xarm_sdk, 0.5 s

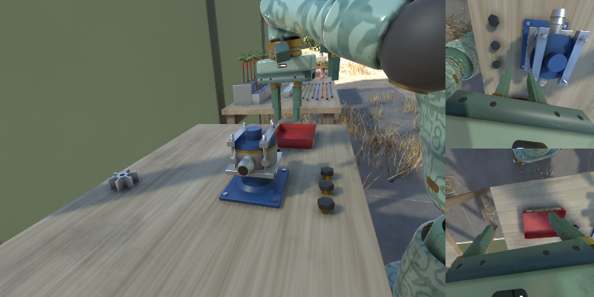R 399 -244 213, 0 0 -100, 0 100 0, 110. L 539 159 177, -2 -1 -100, 97 -25 -1, 31. Base. Camera 517 686 309, 30 -88 -36, -95 -28 -11
right.set_servo_cartesian([398.9, -243.8, 213.5, -179.9, -0.1, -180.0])
right.set_gripper_position(850)
left.set_servo_cartesian([538.9, 159.3, 176.8, -179.2, 0.9, 75.7])
left.set_gripper_position(238)
base.move(0.0, 0.0, 0.0)

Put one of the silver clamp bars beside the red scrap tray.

right.set_servo_cartesian([398.9, -243.7, 213.6, -180.0, -0.1, -180.0])
left.set_servo_cartesian([574.2, 146.3, 178.6, -179.5, 0.3, 84.9])
